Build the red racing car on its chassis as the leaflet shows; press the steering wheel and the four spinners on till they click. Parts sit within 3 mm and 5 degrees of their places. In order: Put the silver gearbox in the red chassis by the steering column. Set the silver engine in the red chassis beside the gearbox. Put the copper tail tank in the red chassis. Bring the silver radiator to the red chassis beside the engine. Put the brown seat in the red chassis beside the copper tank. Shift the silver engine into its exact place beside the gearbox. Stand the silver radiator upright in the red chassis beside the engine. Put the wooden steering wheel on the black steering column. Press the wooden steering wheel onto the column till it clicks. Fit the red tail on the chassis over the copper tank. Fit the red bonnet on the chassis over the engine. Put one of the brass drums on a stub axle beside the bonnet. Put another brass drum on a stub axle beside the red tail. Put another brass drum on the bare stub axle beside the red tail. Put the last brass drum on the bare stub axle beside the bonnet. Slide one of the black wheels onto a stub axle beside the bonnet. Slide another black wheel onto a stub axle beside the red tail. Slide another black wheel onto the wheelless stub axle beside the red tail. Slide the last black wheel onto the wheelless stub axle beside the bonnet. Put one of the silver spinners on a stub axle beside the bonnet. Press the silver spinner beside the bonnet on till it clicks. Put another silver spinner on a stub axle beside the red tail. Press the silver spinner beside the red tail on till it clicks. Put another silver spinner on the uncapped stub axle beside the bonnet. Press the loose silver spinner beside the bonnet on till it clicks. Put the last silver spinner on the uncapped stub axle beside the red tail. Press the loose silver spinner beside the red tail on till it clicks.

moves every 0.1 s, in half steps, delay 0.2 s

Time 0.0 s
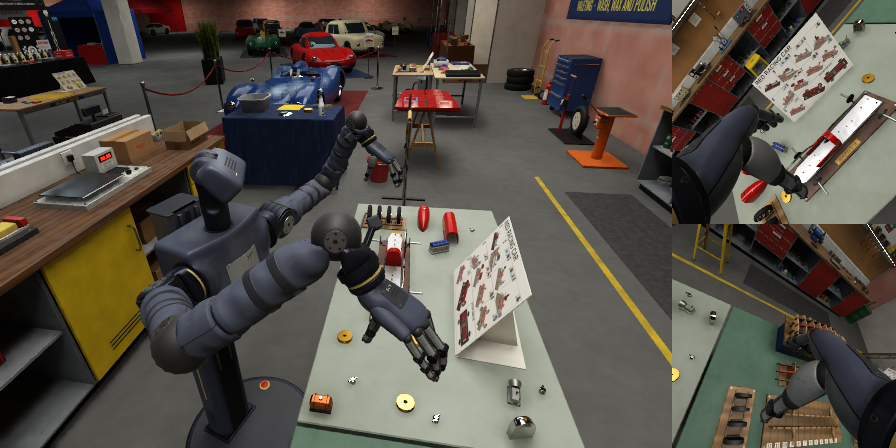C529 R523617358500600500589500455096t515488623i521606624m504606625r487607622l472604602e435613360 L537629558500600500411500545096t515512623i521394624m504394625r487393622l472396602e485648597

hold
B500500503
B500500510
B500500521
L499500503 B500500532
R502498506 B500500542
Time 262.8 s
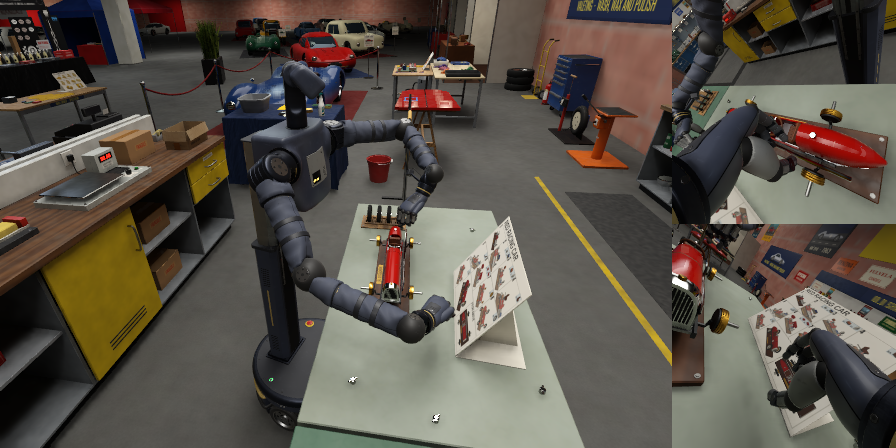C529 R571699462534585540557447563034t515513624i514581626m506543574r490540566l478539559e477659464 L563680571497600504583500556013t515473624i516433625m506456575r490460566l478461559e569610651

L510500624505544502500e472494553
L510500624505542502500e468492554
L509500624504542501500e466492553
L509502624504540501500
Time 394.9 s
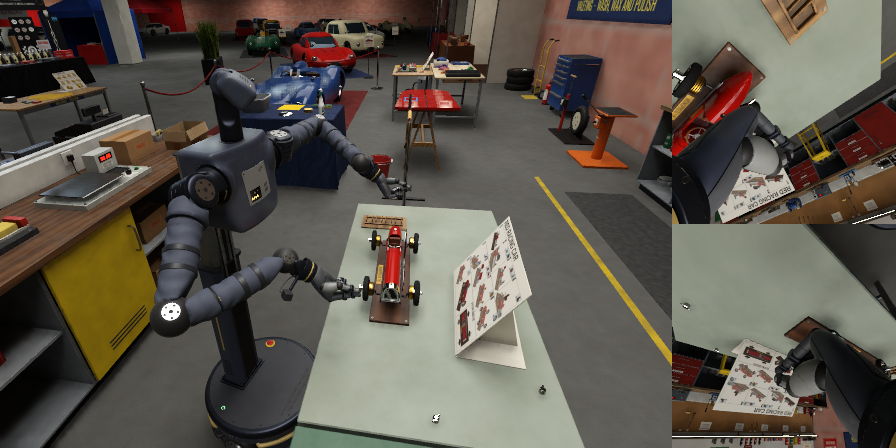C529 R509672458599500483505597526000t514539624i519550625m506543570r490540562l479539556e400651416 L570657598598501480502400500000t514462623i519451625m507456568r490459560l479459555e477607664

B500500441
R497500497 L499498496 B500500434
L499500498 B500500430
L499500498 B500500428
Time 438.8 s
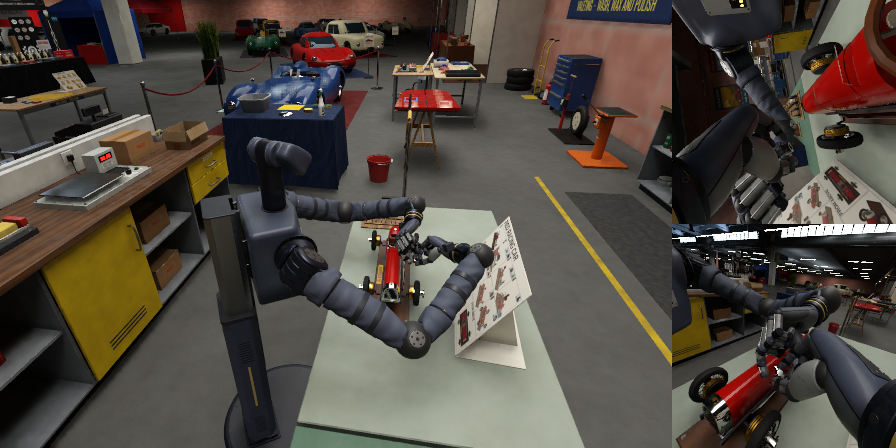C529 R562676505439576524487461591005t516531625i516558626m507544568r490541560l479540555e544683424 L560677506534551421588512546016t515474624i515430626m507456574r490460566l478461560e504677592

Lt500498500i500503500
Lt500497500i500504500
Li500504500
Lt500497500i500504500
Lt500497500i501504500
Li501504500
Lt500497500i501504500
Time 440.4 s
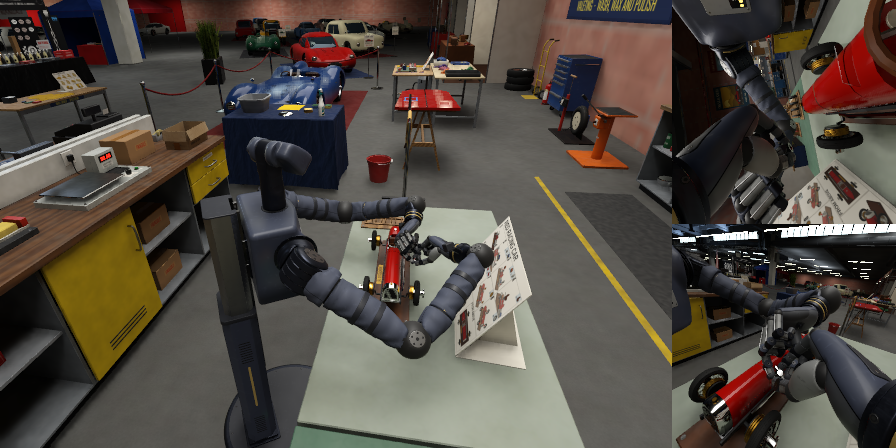C529 R562676505439576524487461591005t516531625i516558626m507544568r490541560l479540555e544683424 L560677506534551421588512546004t515467624i516441625m507456572r490460564l479461558e504677592

Lm500500497r500500497l500500498
Rt500504499i500496499
Rt500501500i500499500 Lt501493498m500500497r500500497l500499498
Rt500499500i500501500
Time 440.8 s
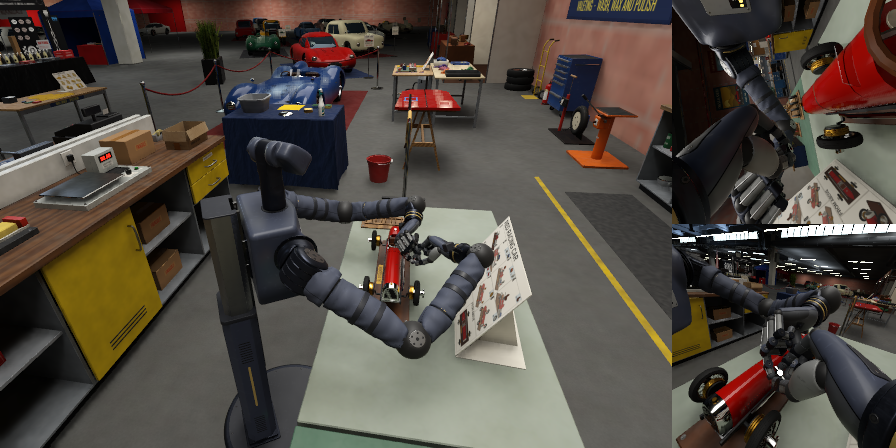C529 R562676505439576524487461591005t516531625i516558626m507544568r490541560l479540555e544683424 L560677506534551421588512546003t515467624i516441626m507456568r491460561l479460556e504677592

Rt500498500i500502500
Rt500497500i500503500 Lm500500498r499499499l500499498
Rt500496500i499504500
Ri499507500m500500502r500500502l500500502
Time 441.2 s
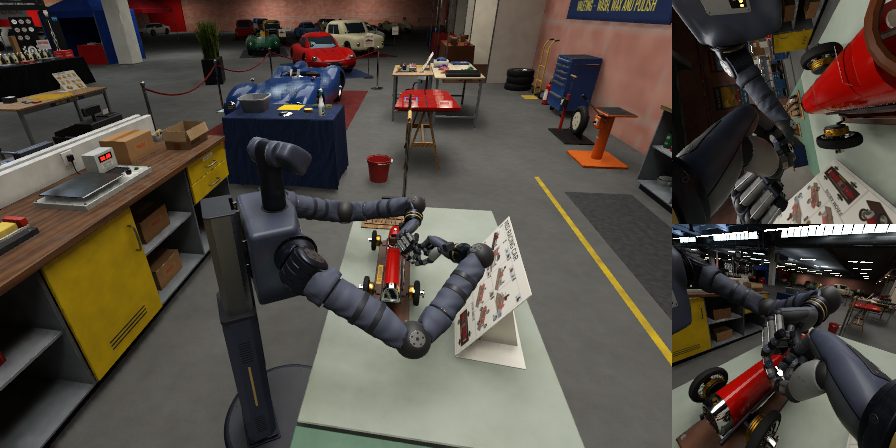C529 R562676505439576524487461591008t515529625i516560626m507544568r490541560l479540555e544683424 L560677506534551421588512546003t515467624i516442626m507456566r491460558l479460554e504677592

Rt500500499i500505499m500499504l500499504 Lr500498499
Ri500503499
Rm500499504r500500502
R500498500m500500502r500500502l500500502
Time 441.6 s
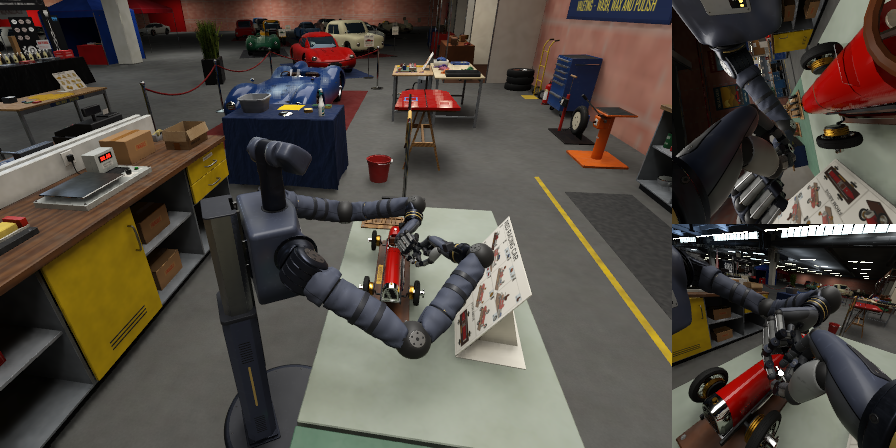C529 R562676505439576524487461591013t515526625i515565626m507544570r490541562l479540556e544683424 L560677506534551421588512546004t515468624i516442626m507456564r490459558l478459552e504677592

R506492498m499500502r500500502
R511484496r500500502
R517478494
R520474491r500499501
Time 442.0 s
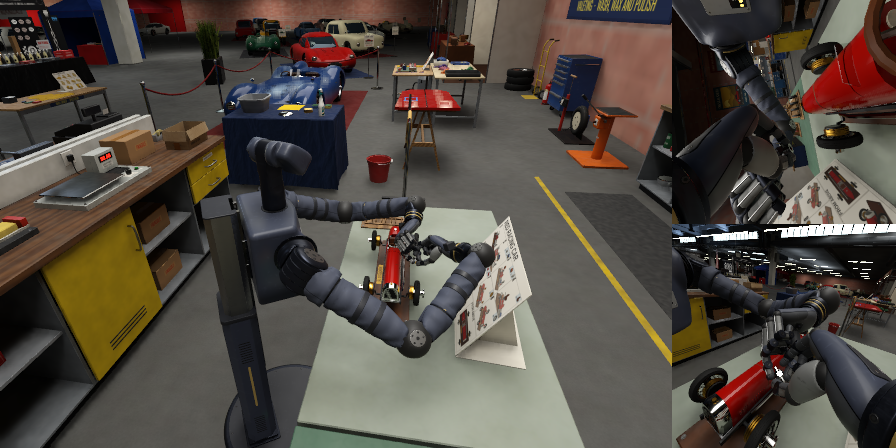C529 R563674504439576524487461591012t515528624i515566625m506543573r490541564l478539560e544682425 L560677506534551421588512546004t515468624i516442626m507456564r490457557l478459552e504677592

R528464488r500499501
R534458488
R523472492
R506490498
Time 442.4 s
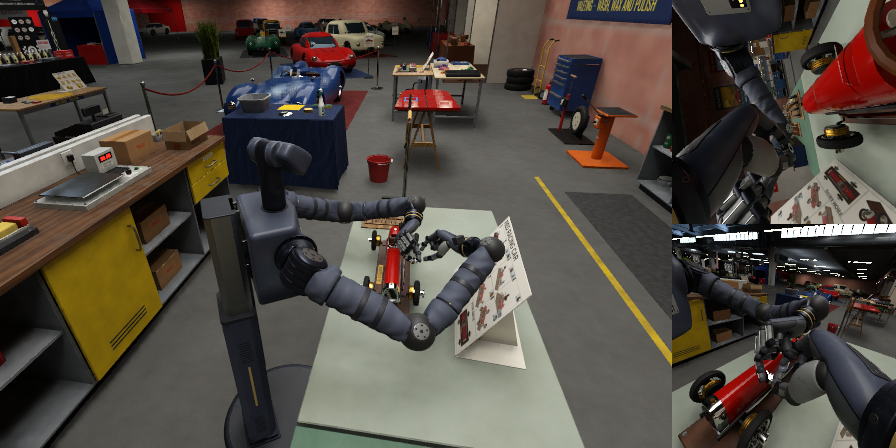C529 R568668502439576524487461591012t515528624i515566625m506543574r490540566l478539560e547678427 L560677506534551421588512546004t515468624i516442626m507456564r490457557l478459552e504677592

hold
hold
L509508520509492497500
L521516541519482495500e489480536
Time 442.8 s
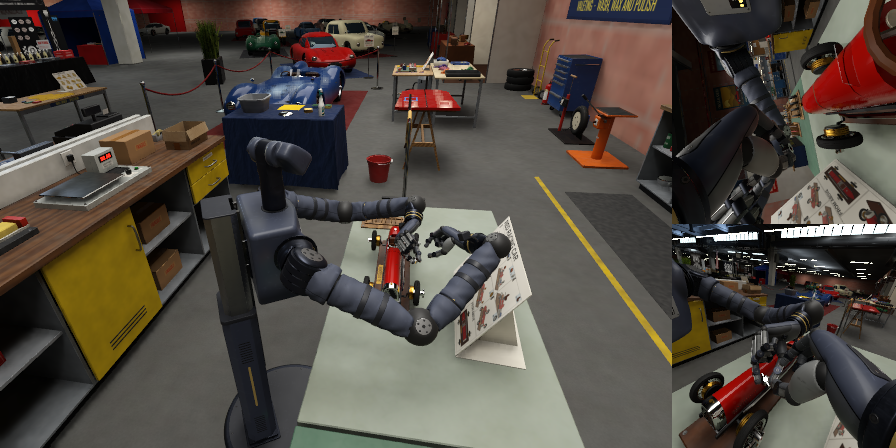C529 R570665501439576524487461591012t515528624i515566625m506543574r490540566l478539560e549675428 L560677506534551421588512546004t515468624i516442626m507456564r490457557l478459552e504677592

Re500496494 L526520554526474495500e486472545
L528522560533468497500
R500500500 L529522558536464500500
R500502500500502500500 L527520552538464499500
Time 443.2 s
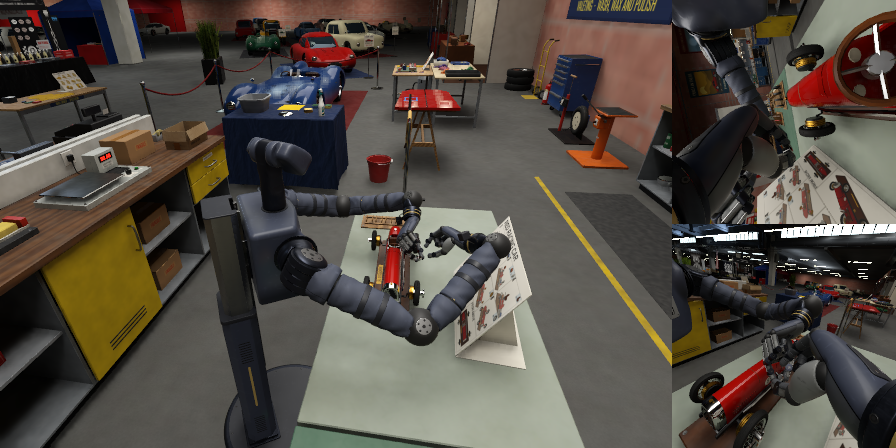C529 R570665502439576524487461591012t515528624i515566625m506543574r490540566l478539560e549675428 L565681516547562436580501560004t515468624i516442626m507456564r490457557l478459552e502674598

R502512506501512496500 L528520549539464503500
R504520511498522488500 L528520547538462505500
R503528514496532484500 L527518546537462508500
R501530515495540481500 L527518546536464511500
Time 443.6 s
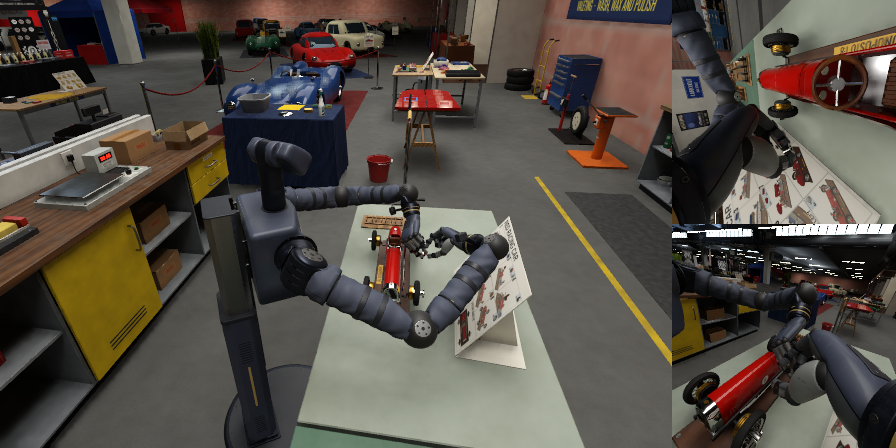C529 R571667503443577527492462592012t515528624i515566625m506543574r490540566l478539560e548676426 L572687529559576472561482577004t515468624i516442626m507456564r490457557l478459552e501665604

R501530515493544479500 L528520543534464513500
R502530516490546478500 L529520545536462517500e522454473
R500530519488546479500 L531522546535462519500
R500528517489546481500 L532522548531464521500
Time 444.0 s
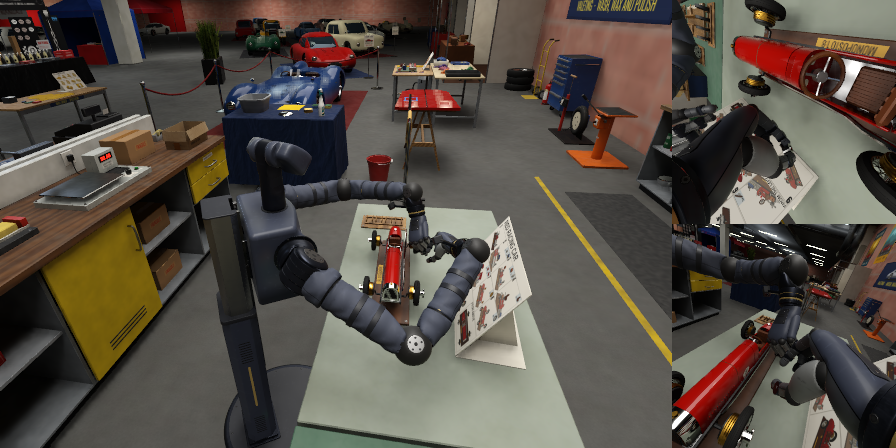C529 R572674506465586537515466593012t515528624i515566625m506543574r490540566l478539560e542679416 L578692540554584510540464584004t515468624i516442626m507456564r490457557l478459552e504657602

R500528517487546481500 L529524551530464523500
R500528519483544483500 L528524556530464523500
R500526519484544485500 L527526558526466525500
R502526518483544487500 L524526560521468524500
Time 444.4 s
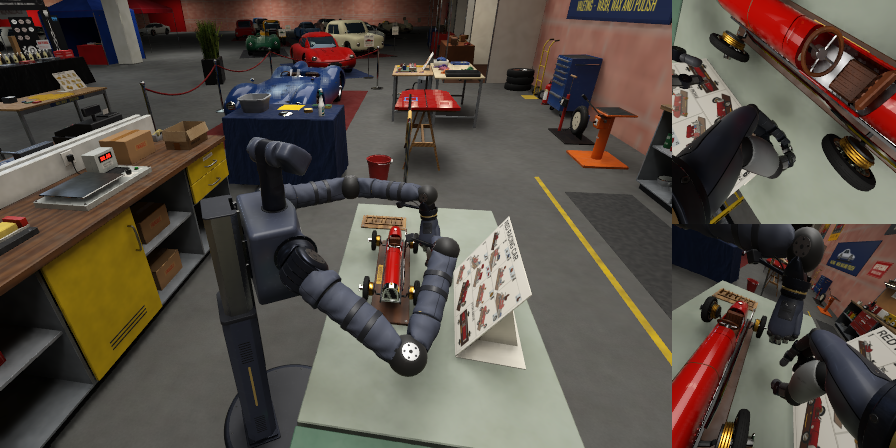C529 R573681510491593535542472586012t515528624i515566625m506543574r490540566l478539560e538677408 L584697553531585543524449583004t515468624i516442626m507456564r490457557l478459552e510649592

R505526519481544488500 L504522554518476519500
R506528521479544488500 L486516543512482515500
R504530524480544490500 L484510527505490509500
R505532526478544493500
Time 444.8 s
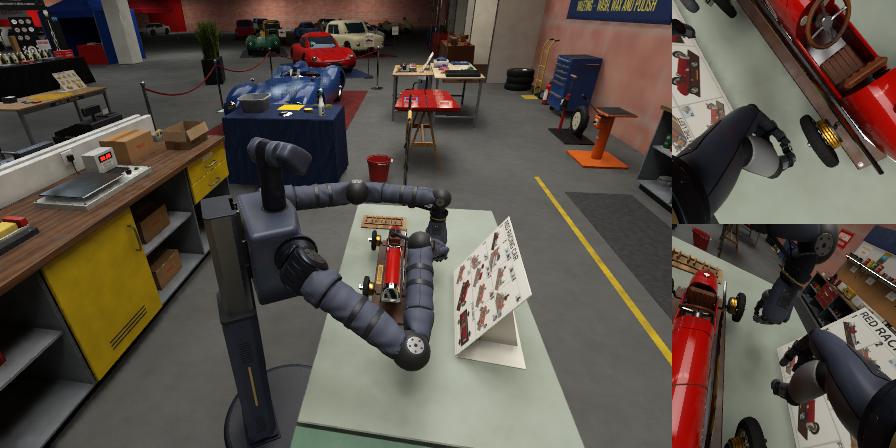C529 R575688514511598519569478569012t515528624i515566625m506543574r490540566l478539560e542679415 L585702567504580560515440578004t515468624i516442626m507456564r490457557l478459552e516649577

R506530523482538496500
R507528519484530497500
R504518511489518498500 L500500500
hold
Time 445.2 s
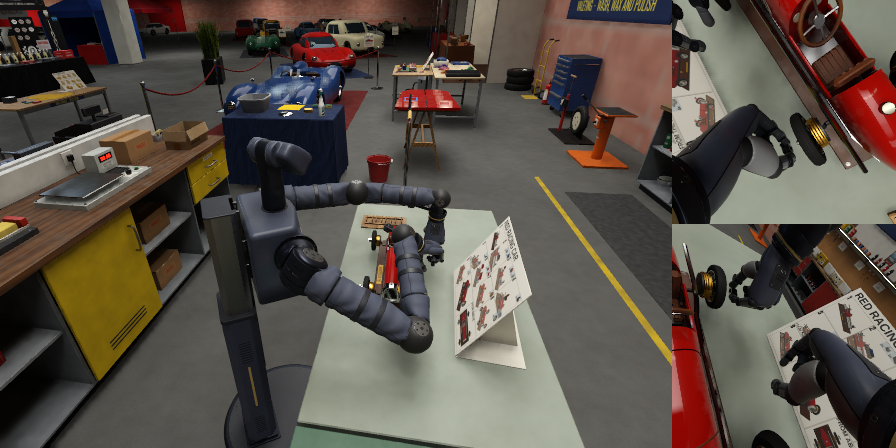C529 R576694519518598504584483551012t515528624i515566625m506543574r490540566l478539560e546681427 L585703568502579561514440578004t515468624i516442626m507456564r490457557l478459552e516649578

hold
hold
L494500500500498500500
L487500500
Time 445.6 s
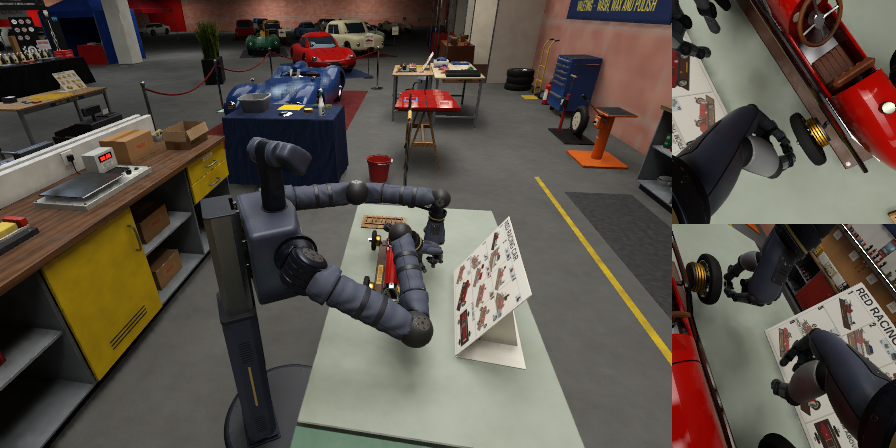C529 R576695519519598499587484547012t515528624i515566625m506543574r490540566l478539560e547682433 L585703568502579561514439578004t515468624i516442626m507456564r490457557l478459552e516649578

L485498501500498500500
L487498500
L489500500499498498500
L494500500
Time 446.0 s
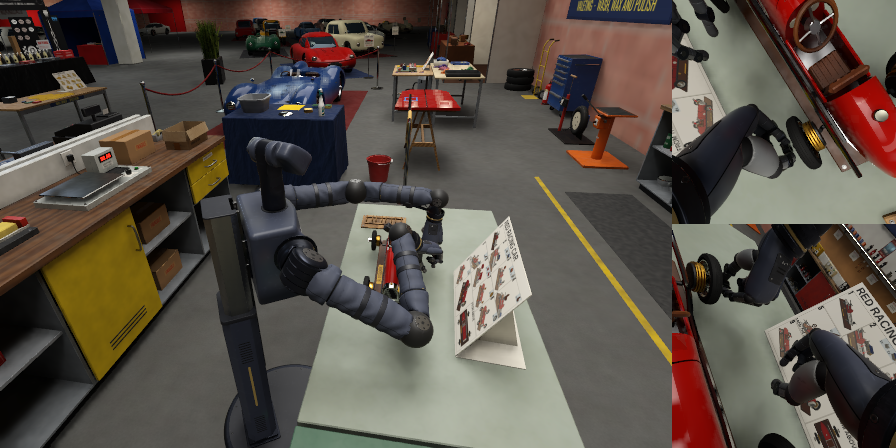C529 R576695519519598499587484548012t515528624i515566625m506543574r490540566l478539560e547682433 L582702568502579561513439578004t515468624i516442626m507456564r490457557l478459552e515649581

L494500502
L494498500
L494498500
L494500502
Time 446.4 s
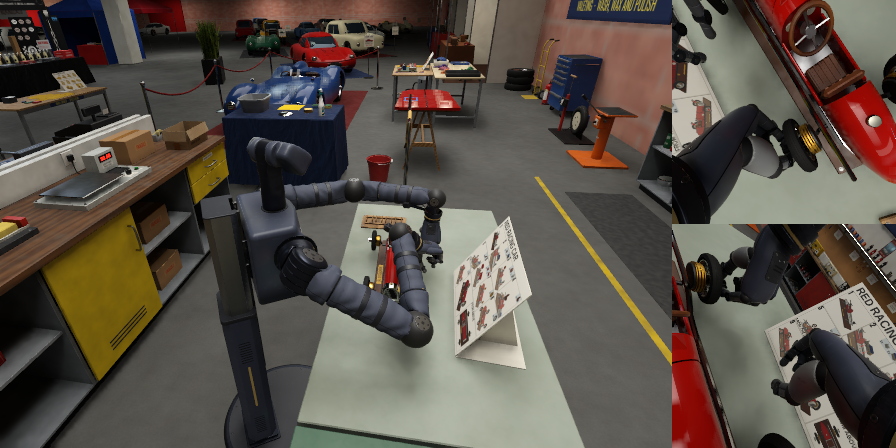C529 R576695519518598499587484548012t515528624i515566625m506543574r490540566l478539560e547682433 L581703569502579561512439579004t515468624i516442626m507456564r490457557l478459552e513650585

L496500501
hold
hold
Lt501496499i501504499
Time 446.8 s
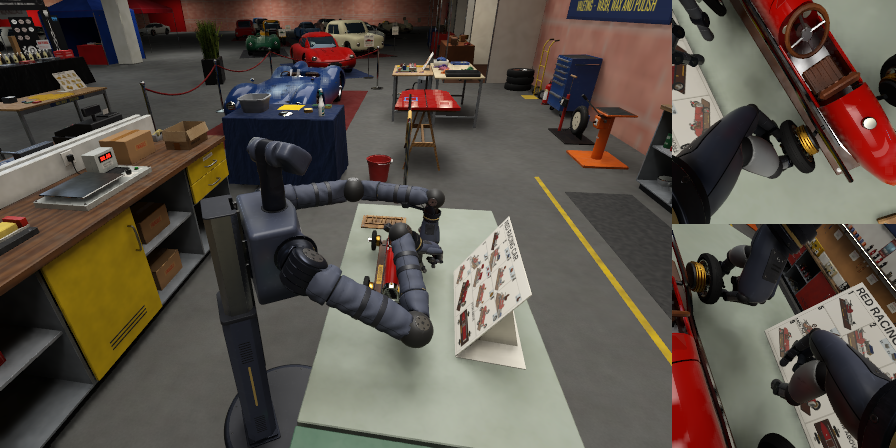C529 R576695519519598499587484548012t515528624i515566625m506543574r490540566l478539560e547682433 L580703569502579561512440579004t515468624i516442626m507456564r490457557l478459552e513650586

Lt500499500i500501500
Lt500502500i500498500
Lt500503500i500497500
Lt500504500i499496500
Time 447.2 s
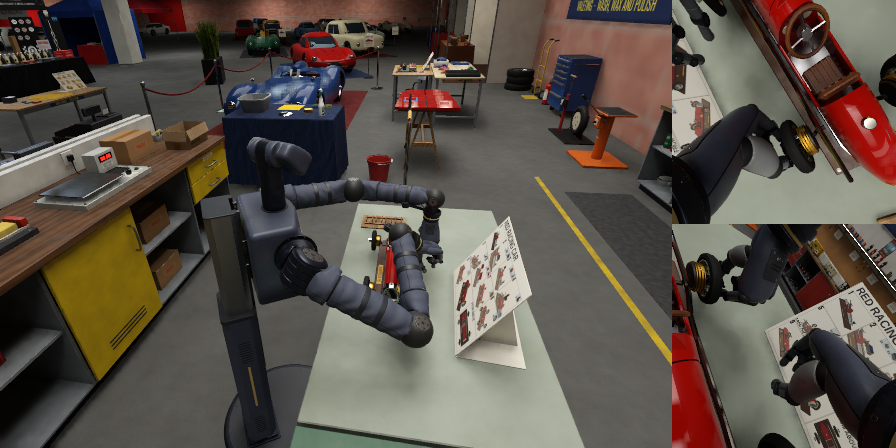C529 R576695519519598499587484548012t515528624i515566625m506543574r490540566l478539560e547682433 L580703569502579561512440579005t515468624i516441626m507456564r490457557l478459552e513650586

Lt500506500i499492499m500500502r500500502l500500502
Lt500503500r500502503l501502503
Lt500501500i500496499m500501507r500501503l500502505
Li500499500r500503504l500501504
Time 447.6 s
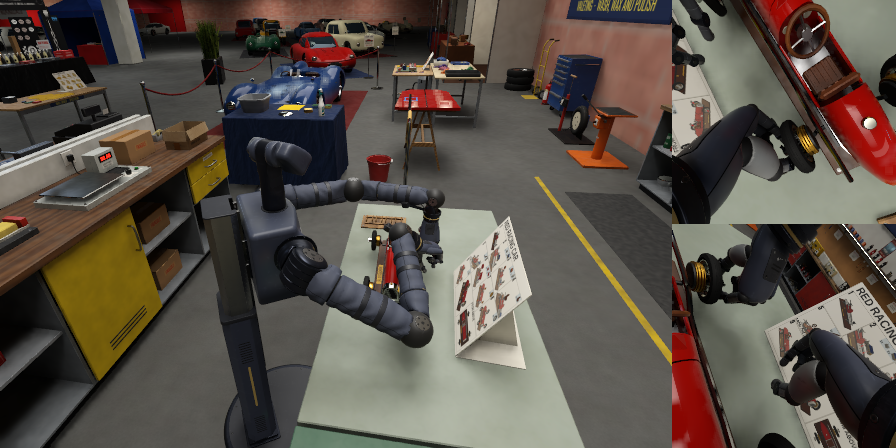C529 R576695519519598499587484548012t515528624i515566625m506543574r490540566l478539560e547682433 L580702569502579561512440579013t515474624i515436626m507456565r490457558l478459553e513650586

Lm499500504r500502504l500500504
L504500499m499500502l501501502
L512500498m500500502r500500502l501500502
L520500497m500500502r500500502
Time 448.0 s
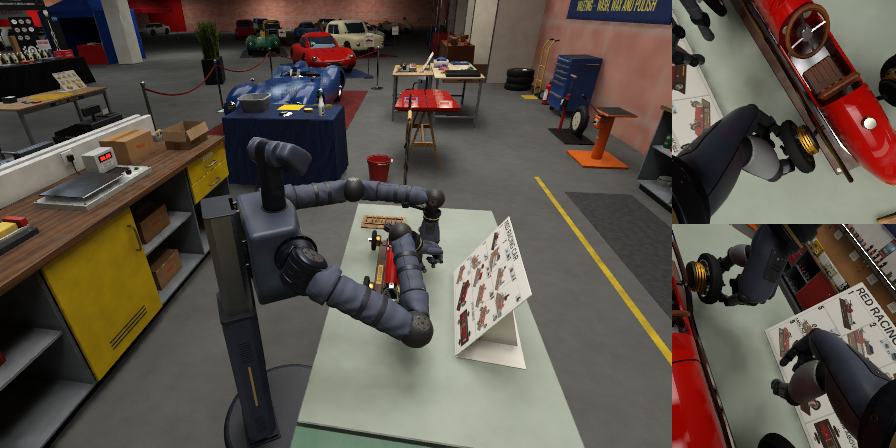C529 R576695519519598499587484548012t515528624i515566625m506543574r490540566l478539560e547682433 L580702569502579561512440579014t515474624i515433625m506457571r490461563l478461558e513650586

L526498495m500500502l500500501
L519498495r500499501
L508500497r500499501
Lm500499501
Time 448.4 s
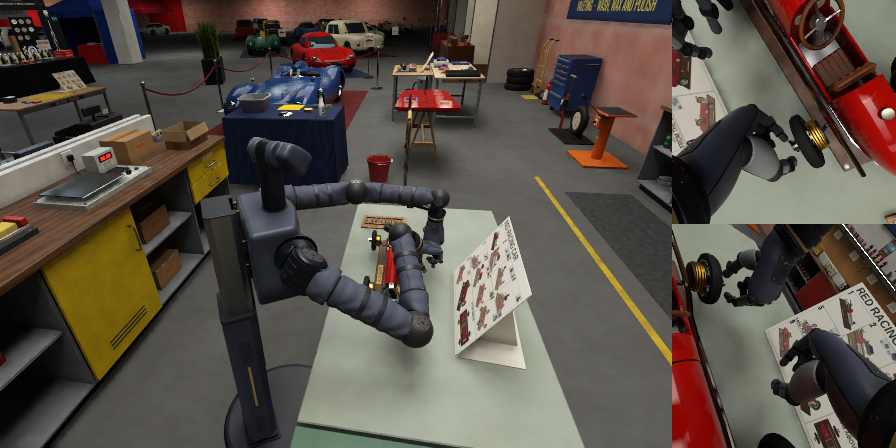C529 R576695519519598499587484548012t515528624i515566625m506543574r490540566l478539560e547682433 L584702568501580561512440579014t515474624i515433625m506457573r490461565l479461559e515649579

hold
hold
hold
Lt500496500i500504500
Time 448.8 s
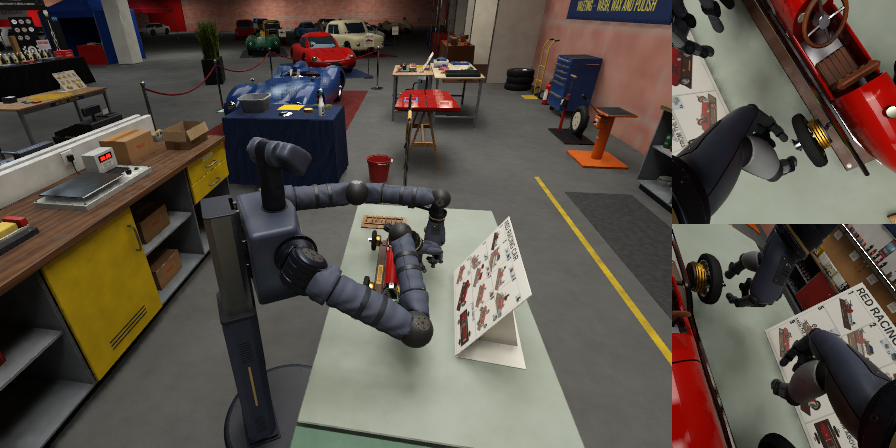C529 R576695519519598499587484548012t515528624i515566625m506543574r490540566l478539560e547682433 L585703568502579561512440579014t515474624i515433625m506456574r490460566l479461560e516649578

Lt500495500i500505500
Li500505500
Lt500496500i500506500
Lt500496500i501505500
Lt500496500i501506500
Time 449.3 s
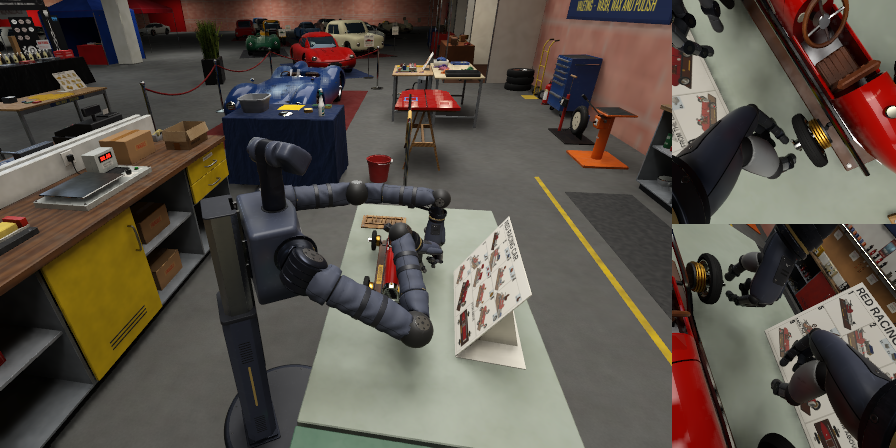C529 R576695519519598499587484548012t515528624i515566625m506543574r490540566l478539560e547682433 L585703568502579561512440579007t515469624i515438626m506456574r490460566l479461560e516649578

Lt500496500i501506500
Lt500496500i500505500
Lt500496500i501506500
Lt500496500
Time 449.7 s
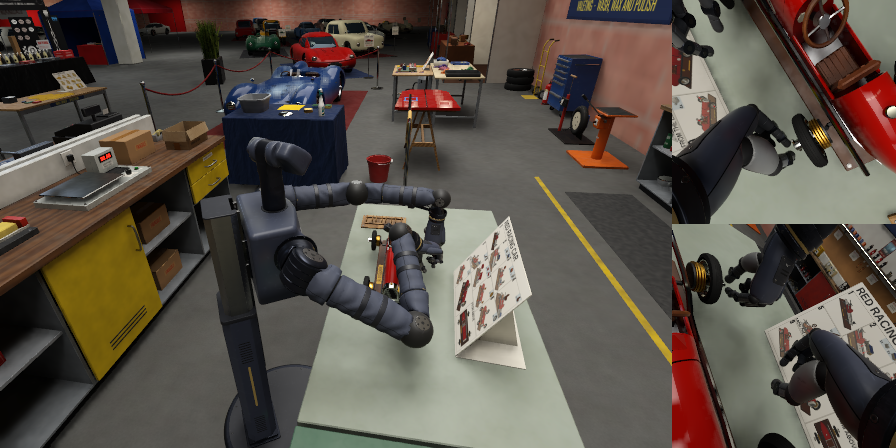C529 R576695519519598499587484548012t515528624i515566625m506543574r490540566l478539560e547682433 L585703568502579561512440579000t515464624i516444626m506456574r490460566l479461560e516649578

Lt500496500
Lt500495500
Lt500497499i500504499
Lt501492497i501509497m500500498r500500498l500500498
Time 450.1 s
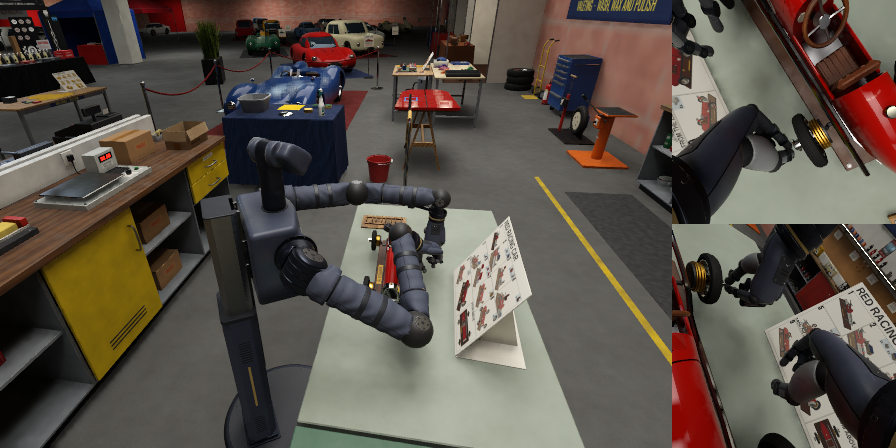C529 R576695519519598499587484548012t515528624i515566625m506543574r490540566l478539560e547682433 L585703568502579561512440579000t515461625i517448626m506456574r490460566l479461560e516649578

Lt500496498i500507498m500500497r500500497l501500497
Li501505498m500500497
L497498503m500500497r500500497l501499498
L493498505m500500497r500499498
L491500503t500495499i500501500m500500499r500499499l500499500
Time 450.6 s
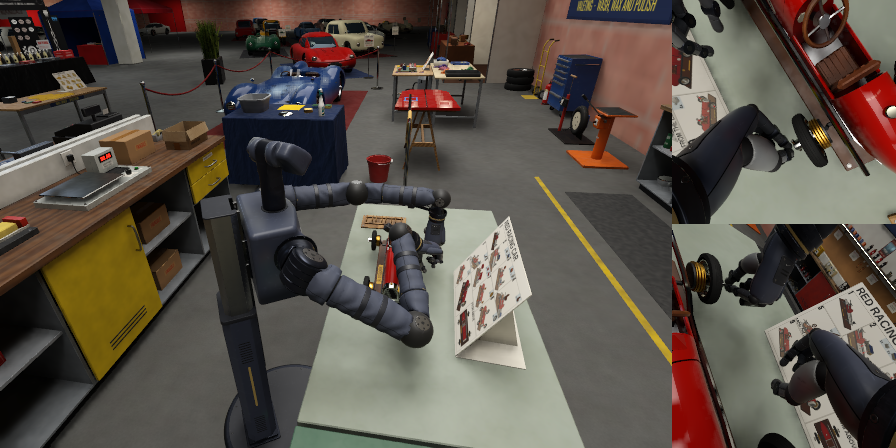C529 R576695519519598499587484548012t515528624i515566625m506543574r490540566l478539560e547682433 L585703568502579561512440579000t515461624i517450625m506456572r490460563l479461557e516649578

L488500502i500499500m500500501r500500501l500500501
L488500502t500495499m500500502
L487502505r500500502
L484502504m500500502l500500501e497496516
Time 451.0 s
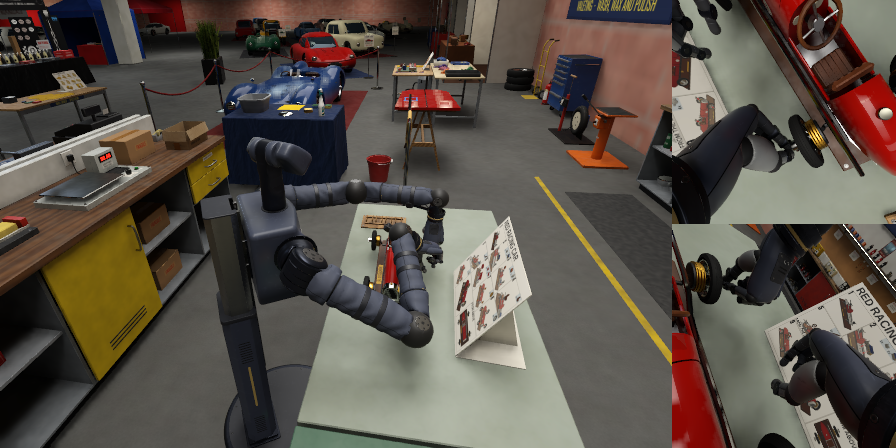C529 R577696519518598499587484548012t515528624i515566625m506543574r490540566l478539560e547682433 L583702568502579561512439579000t515462625i517451625m506456570r490459562l479460556e515649581

L482502504
Lt501495499i500501500m500501500
L485500505t502484495i502513495m500500497r500500497l500500498
R494496502 L483500506501498502500
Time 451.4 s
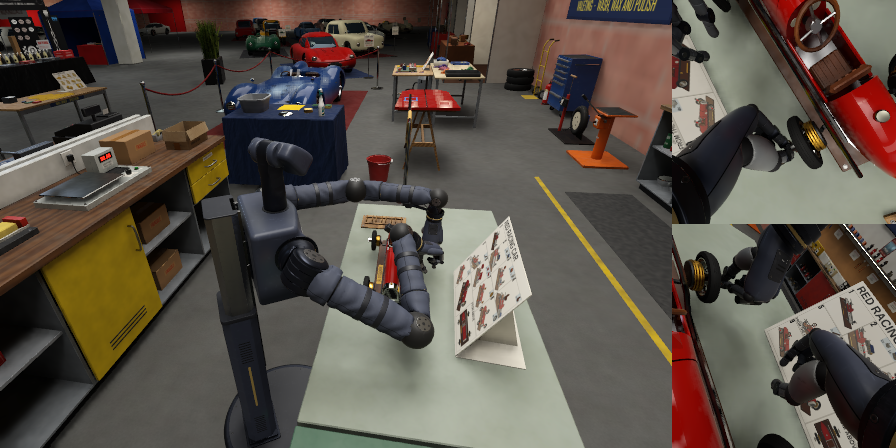C529 R577696519518598499587484547012t515528624i515566625m506543574r490540566l478539560e547682433 L583702568503579561512439579000t514462625i517450625m506456572r490459564l479460558e514649584

L485502505t502489497i502508497m500500497
Lt502491497i501507497m500500497r499500497l501499498
Lt502490497i501509497m500500497l500499498
Lt502487495i502512495m500500497r500499497l500499498
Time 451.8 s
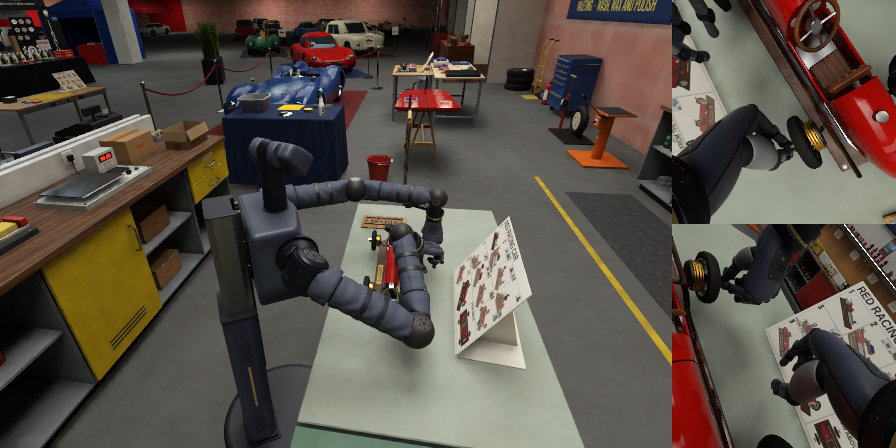C529 R577696519518598499587484548012t515528624i515566625m506543574r490540566l478539560e547682433 L583702568502579561511439579000t514459625i517449625m506456569r491459561l479460556e514648584

L482504504m500500497l500499498
Lr500499498l500499498
Lm500499498r500499498l500499498
Lm500499498
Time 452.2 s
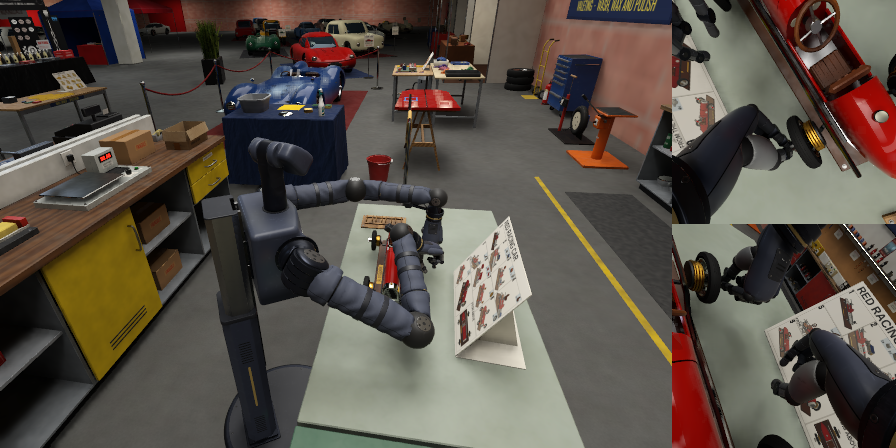C529 R577696519518598499587484548012t515528624i515566625m506543574r490540566l478539560e547682433 L583702569503579561511439579000t513458624i517449625m506456565r490458558l478459553e514648584

Lr500499499
Lt503488496
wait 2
L494502502
L508500499
L517490489
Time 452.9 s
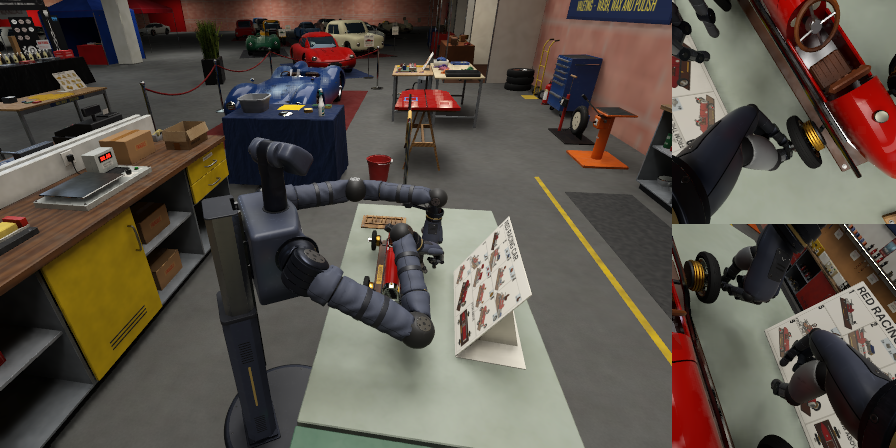C529 R577696519518598499587484548012t515528624i515566625m506543574r490540566l478539560e547682433 L583702569503579561511439579000t513458624i517449625m506455563r490457556l478458551e514648584

L522478477
R501502497 L517462464
L505454460
L498468475
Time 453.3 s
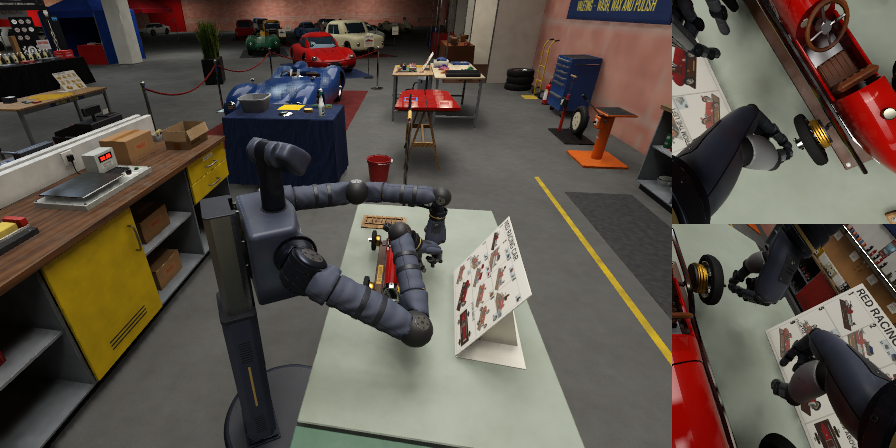C529 R576695520519598499586484548012t515528624i515566625m506543574r490540566l478539560e547682433 L585700567501579561512440579000t514458624i517449625m506455563r490457556l478458551e516647574

R498498501 L498488494
hold
L501502502t502491497i501509497m500499499r499499498l500500499
R500500500 Lt502496499i501504499m500500501r499500500l501500500
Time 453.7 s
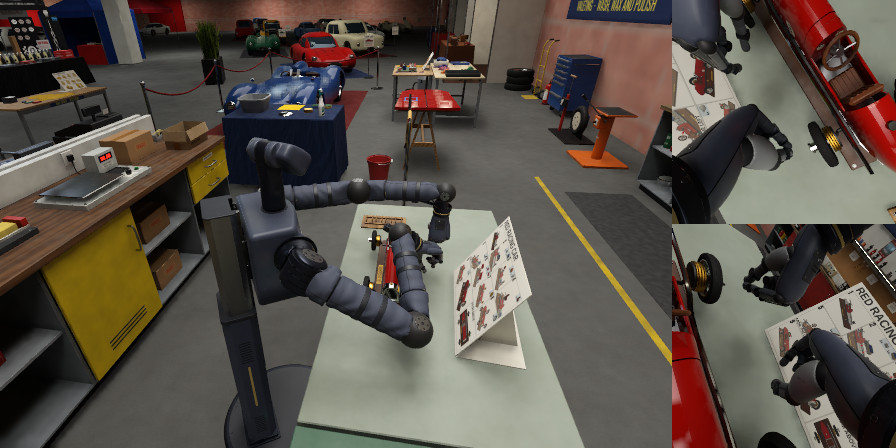C529 R576695519519598499586484548012t515528624i515566625m506543574r490540566l478539560e547682433 L586693561501579561512439579000t514458624i517449625m506455563r490457556l478458551e517644570

Lm500501503r500501502l501501502
R498496501t500494500i500506500 L496498501t501497499i501504499r500501502l500501501
R501478502t500487500i500513500 L482486509494494500500t501504500i500496501m500501504r500500503l500500502
R501456502 L464468517487486500500t501518500i499481501m500500506r500501504l500500503
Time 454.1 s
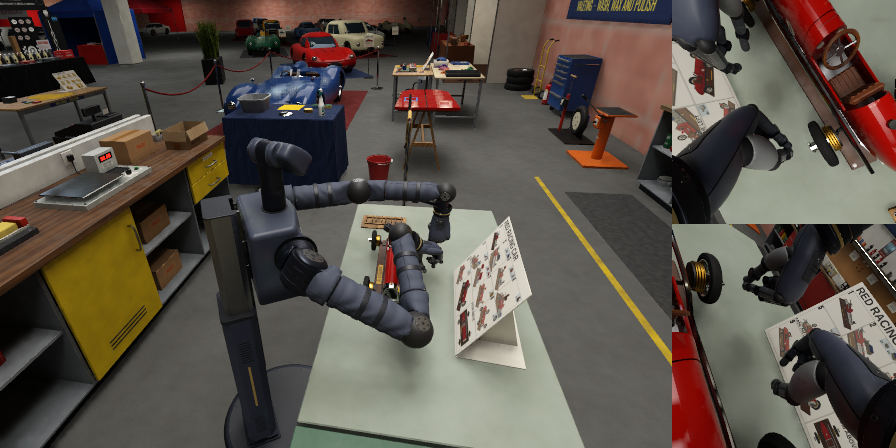C529 R576695519519598499587484548012t515528624i515566625m506543574r490540566l478539560e547682433 L586693561501579561512439579000t514459625i517448626m506455564r490457556l478458551e517644570

R499434503e518464515 L451450528480478499500t501527500i498472501m500500506r500502507l501501504
R496426501e519458519 L446440534474470499500i498473500m500500506r500502506l500501503
R498452501 L444438535469464496500t500513499i499485498m500501504r500501505l500500503
L444440533466462493500i500496498m500500503r500500502l500500502e442498606
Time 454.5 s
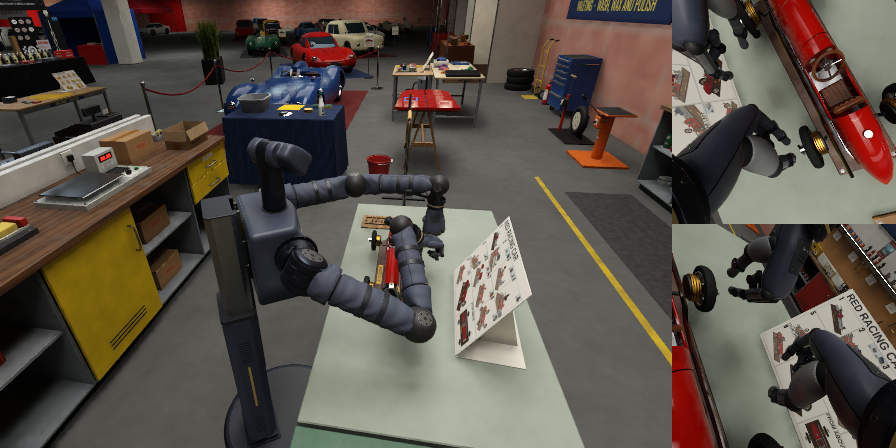C529 R577687519519598499586484548030t515516624i515578625m506543574r490540566l478539560e550678435 L580687564497584554504446584013t515474625i516434627m506456570r490459561l478459555e513643585

L443442531468462493500i500500499m500500501e430498602
R500500500 L441442532469462490500
L437440533470462487500l500501501
L436440534469462486500t500499501i500501500
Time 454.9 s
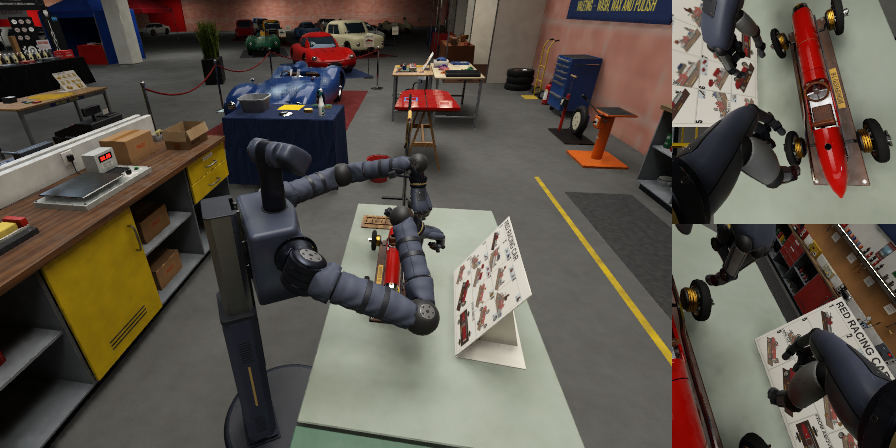C529 R577681519518598499587484548031t515515624i515579625m506543574r490540566l478539560e551675437 L567674570490595531477468592033t515486624i515420625m506457574r490460566l478460558e500642608

L432436535471464485500
L431438533476470485500t500499500l501500501
L456460520486482490500l501500501
L485488505
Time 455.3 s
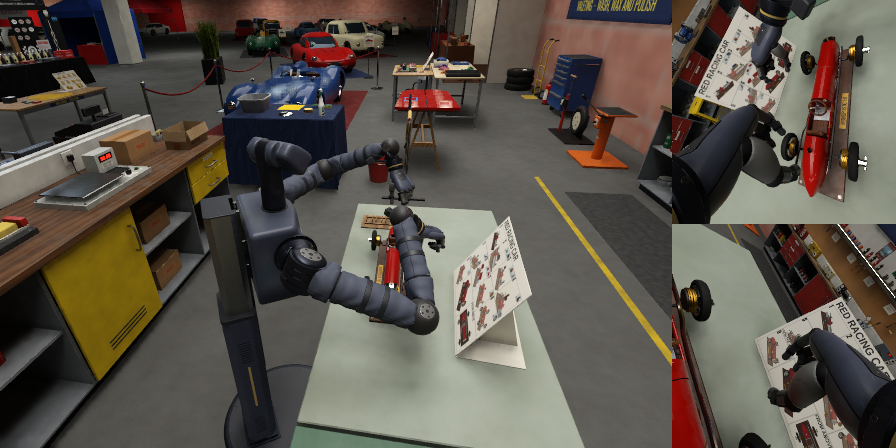C529 R576681519518598499587484548031t515515624i515579625m506543574r490540566l478539560e551674436 L553661577496600506449493586032t515486625i515420626m506457574r490460566l478460559e481644626

hold
hold
hold
hold
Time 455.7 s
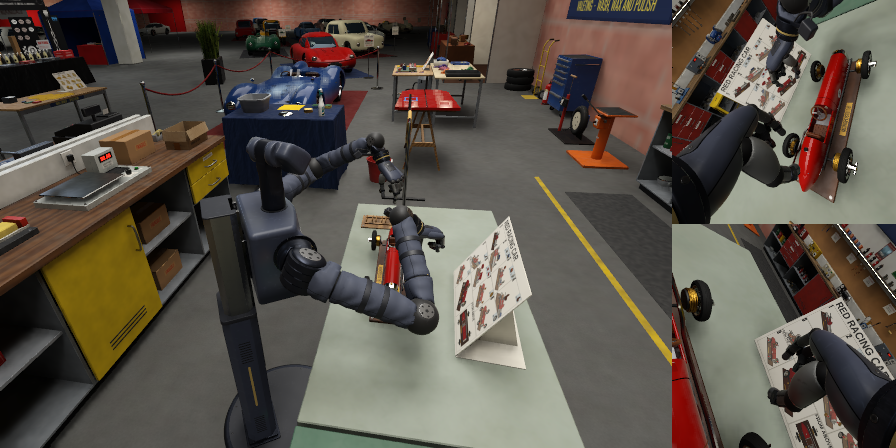C529 R576681519518598499587484548031t515515624i515579625m506543574r490540566l478539560e551674436 L547656579500600500442500582032t515485624i515420626m506457574r490460566l479460560e473644631

R498496501 L499498503
R498498501 L501498502
hold
hold
